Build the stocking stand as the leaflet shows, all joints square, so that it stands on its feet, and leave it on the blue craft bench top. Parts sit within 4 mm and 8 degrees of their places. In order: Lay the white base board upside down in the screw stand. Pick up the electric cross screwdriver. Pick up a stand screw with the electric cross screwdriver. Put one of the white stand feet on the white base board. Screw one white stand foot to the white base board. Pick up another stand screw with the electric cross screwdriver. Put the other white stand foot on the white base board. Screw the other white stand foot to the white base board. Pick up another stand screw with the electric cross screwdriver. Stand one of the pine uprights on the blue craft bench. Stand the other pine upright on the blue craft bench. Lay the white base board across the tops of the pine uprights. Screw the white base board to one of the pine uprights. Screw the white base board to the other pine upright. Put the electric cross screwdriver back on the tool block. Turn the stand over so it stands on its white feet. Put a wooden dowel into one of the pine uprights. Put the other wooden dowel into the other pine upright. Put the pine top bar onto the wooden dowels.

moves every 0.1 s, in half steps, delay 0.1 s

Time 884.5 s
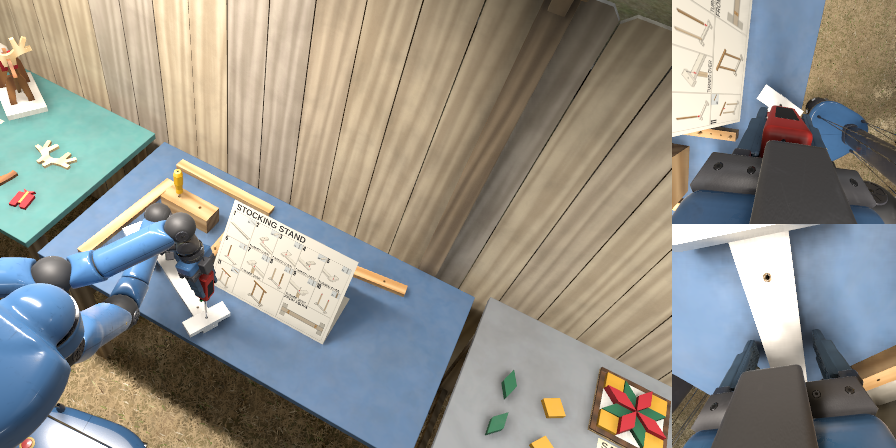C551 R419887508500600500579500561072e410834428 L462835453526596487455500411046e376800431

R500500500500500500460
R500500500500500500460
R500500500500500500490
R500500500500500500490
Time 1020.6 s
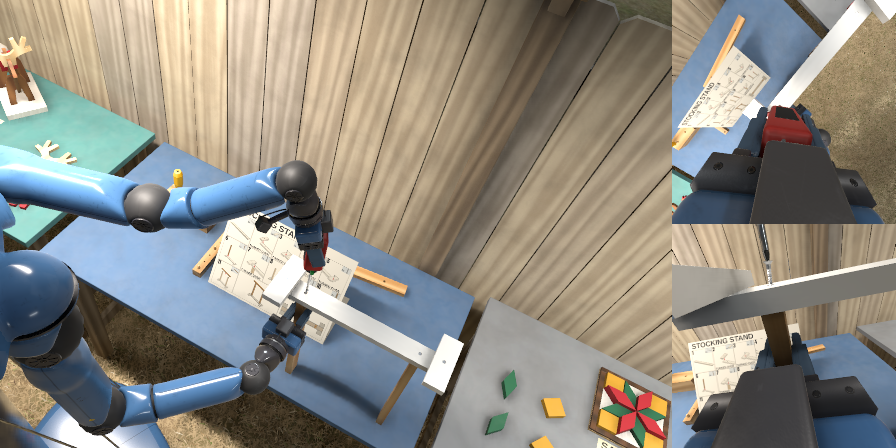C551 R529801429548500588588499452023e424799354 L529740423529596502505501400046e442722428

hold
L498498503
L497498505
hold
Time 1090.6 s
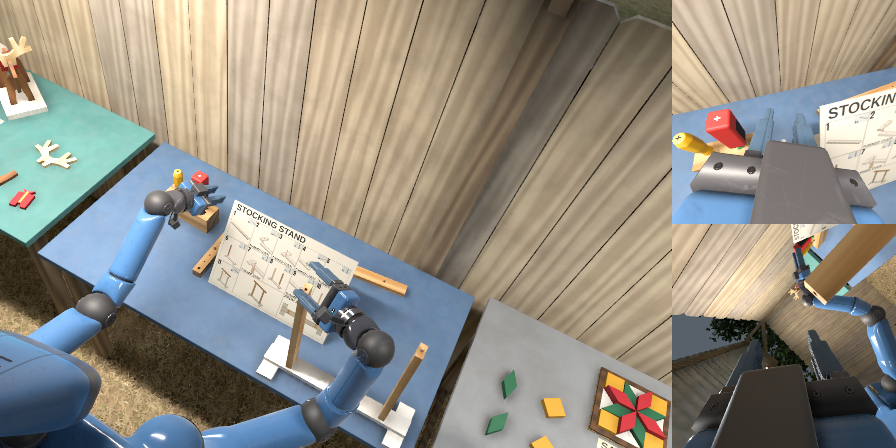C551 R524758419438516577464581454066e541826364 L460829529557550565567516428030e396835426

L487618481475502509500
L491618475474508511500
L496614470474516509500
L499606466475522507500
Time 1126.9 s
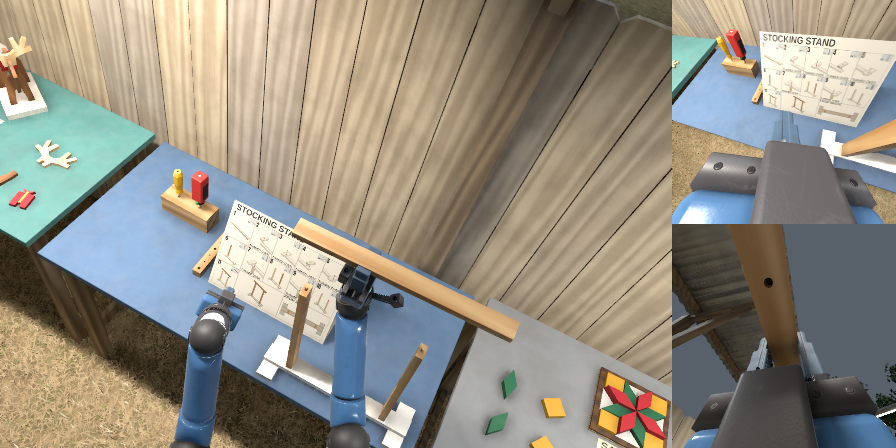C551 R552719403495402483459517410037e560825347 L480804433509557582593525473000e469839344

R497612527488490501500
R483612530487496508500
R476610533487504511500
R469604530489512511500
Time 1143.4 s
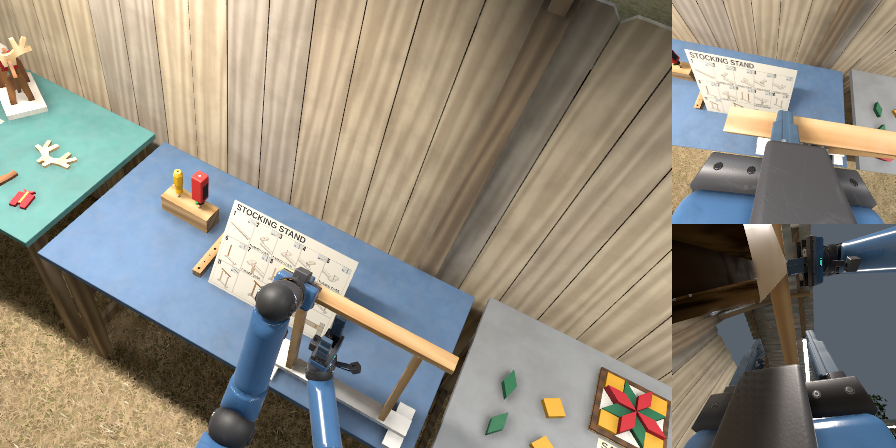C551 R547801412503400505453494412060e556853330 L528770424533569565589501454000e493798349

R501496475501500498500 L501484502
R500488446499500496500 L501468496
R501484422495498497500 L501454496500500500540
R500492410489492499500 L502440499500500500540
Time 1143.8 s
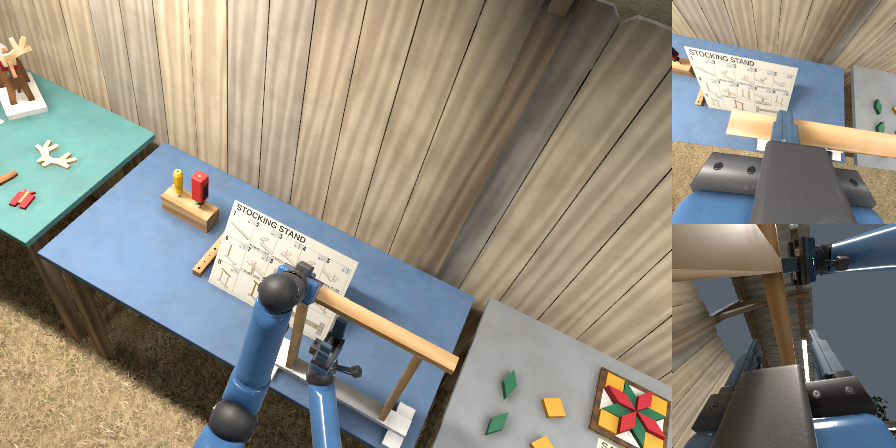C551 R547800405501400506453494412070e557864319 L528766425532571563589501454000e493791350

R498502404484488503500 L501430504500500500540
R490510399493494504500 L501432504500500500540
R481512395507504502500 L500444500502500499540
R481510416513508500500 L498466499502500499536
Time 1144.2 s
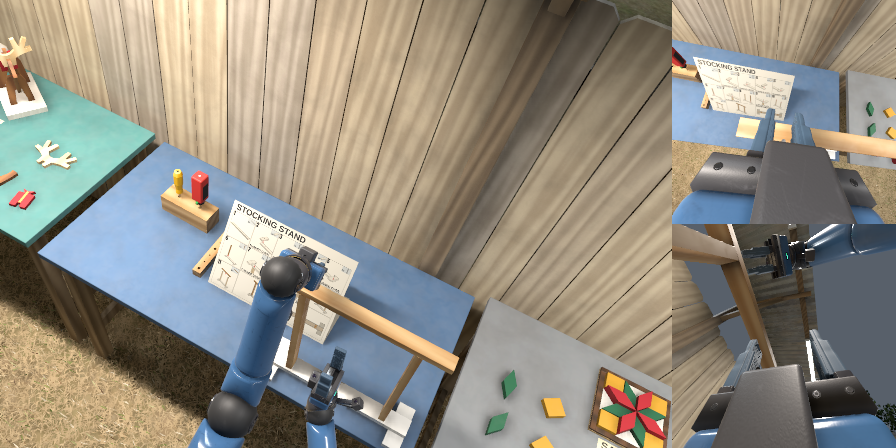C551 R545800383503401513457488410070e558877297 L528751426532571563589501454041e492775348

R487506443513508500500
R494504473508506500500
R498502492
hold
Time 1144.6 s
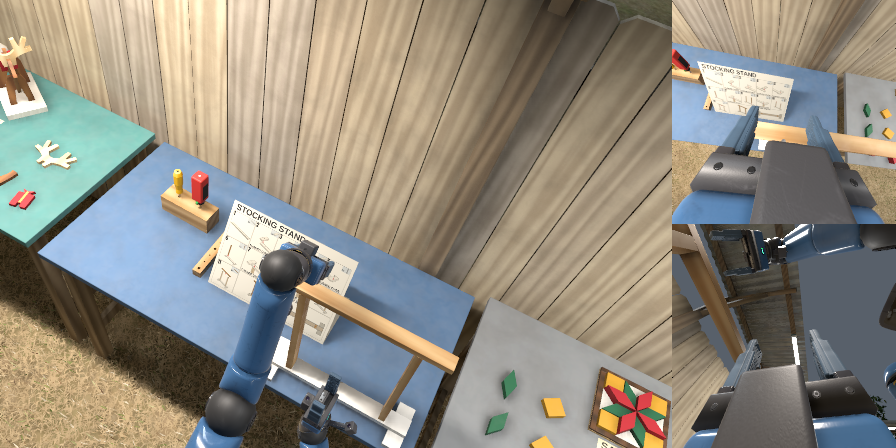C551 R543801373503400506453493412070e558879293 L528749426532570563589501454070e492774348

hold
hold
hold
hold
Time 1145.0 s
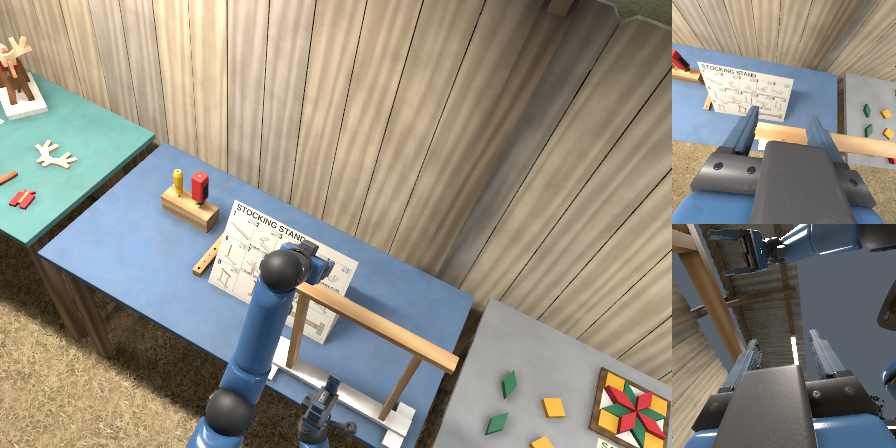C551 R543801372503400506453494412070e558878293 L528749426532570564589501454070e492774348

hold
hold
hold
hold
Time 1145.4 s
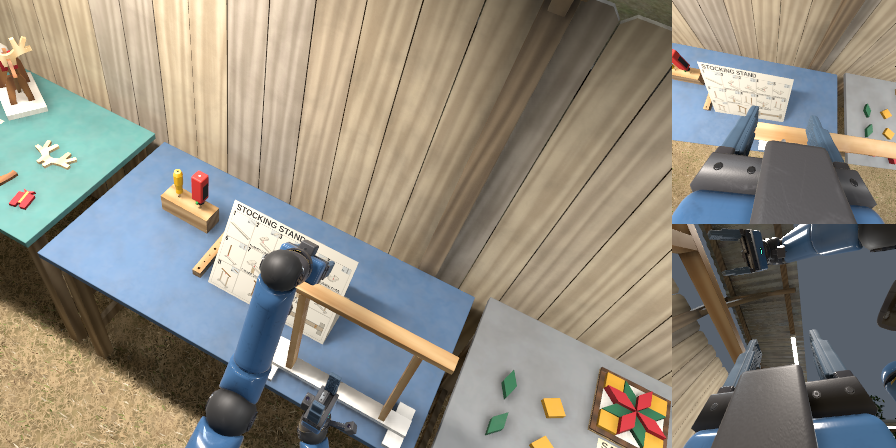C551 R543801373503400506453494412070e558878293 L528749426532570564589501454070e492774348

hold
hold
hold
hold
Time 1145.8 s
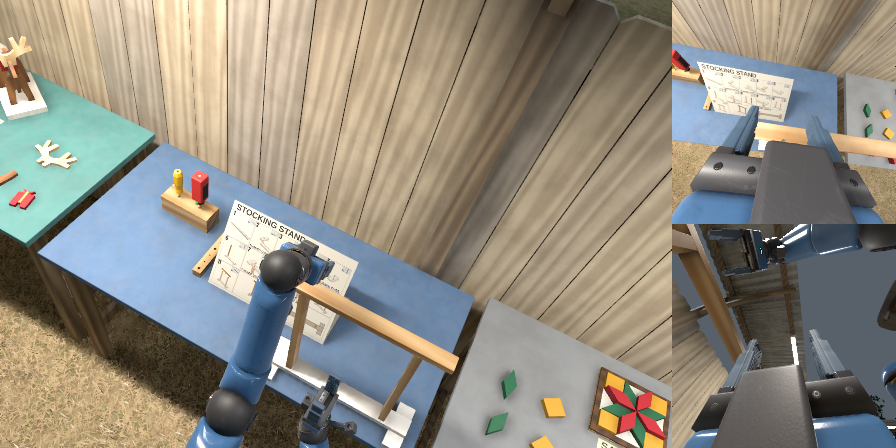C551 R543801373503400506453494412070e558878293 L528749426532570564589501454070e492774348

done
